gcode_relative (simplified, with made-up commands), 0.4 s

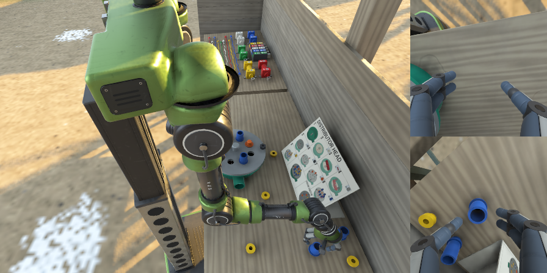R 476 -362 902, 1 0 -100, -72 70 -1, 60, tips 0 -38 146, 12 39 147, -12 39 147. L 338 492 934, 0 0 -100, 49 87 0, 80, tips 0 49 145, 12 -48 146, -12 -48 146. Base. Camera 16 -561 1888, 13 68 -72, 96 -26 -7

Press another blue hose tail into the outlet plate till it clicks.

T1 G91 G1 X0.5 Y-2.4 Z-15.8 A0.0 B0.0 C0.0 S28.0
T1 M100 (thumb) 0.0 11.4 0.2
T1 M100 (index) 0.0 -11.3 0.1
T1 M100 (middle) 0.0 -11.5 0.0
T2 G91 G1 X0.0 Y0.0 Z0.0 A0.0 B0.0 C0.0 S79.9
